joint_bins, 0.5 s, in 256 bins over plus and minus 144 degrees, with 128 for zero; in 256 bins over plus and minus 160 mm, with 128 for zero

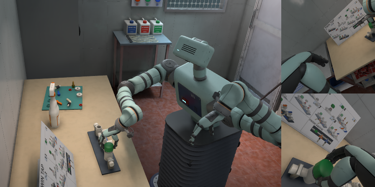R joints 98 16 -60 71 90 -134 146, 622 35 108, 0 1 -100, 84 -54 -1, 36, tips 13 14 104, 21 63 105, 5 63 105. L joints -10 101 71 120 137 -113 76, 406 365 329, -1 0 -100, -100 0 1, 81, tips 13 10 103, 18 -89 104, 3 -90 105. Torso joints 127. Base. Camera 1064 922 973, -48 -72 -50, -86 51 8

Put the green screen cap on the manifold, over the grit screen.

127 129 129 131 125 131 121 152 128 119 128 128 136 128 128 136 128 128 128 128 128 128 128 128 255 128 128 128 128 128 128 128 128 128 128 128 128 128
